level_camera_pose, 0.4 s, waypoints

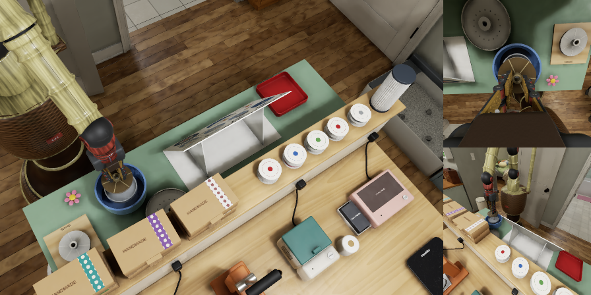R -242 1151 464, 1 100 -1, -83 0 -56, 22. Base. Camera 2114, 7 89 44, 100 -8 0
R439788366501600499417500444022 B500500500

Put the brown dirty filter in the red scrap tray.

R439747366500600499417500444000
